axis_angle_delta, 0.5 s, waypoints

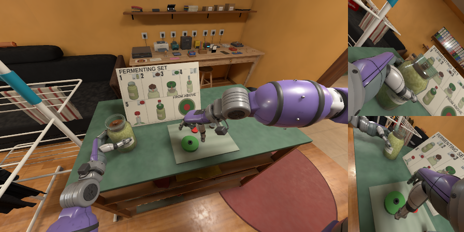R 410 -213 96, 0 0 -100, 83 55 0, 64, tips 15 -7 124, 15 100 125, 6 44 74, -10 40 66. L 528 65 91, 50 -85 -14, -86 -50 0, 90, tips 16 5 125, 21 -101 126, 4 -100 126, -12 -99 122. Base. Head -23 44. Camera 163 -32 491, 66 -27 -70, -38 -92 0

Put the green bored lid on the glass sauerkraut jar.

right position: 0.0 -0.2 -2.2; rotation: -0.52 0.85 -0.02 0.3; thumb: 0.0 0.0 0.0; index: 0.0 0.0 0.0; middle: 0.0 0.0 0.0; ring: 0.0 0.0 0.0
left position: 0.2 0.0 0.0; rotation: -0.49 0.74 0.45 0.4; gripper: 7.5; thumb: 0.4 -6.3 -1.1; index: -0.1 3.1 0.3; middle: 0.0 2.1 -0.1; ring: 0.1 0.9 0.1
base: 0.0 0.0 0.0
head: 0.1 -0.2
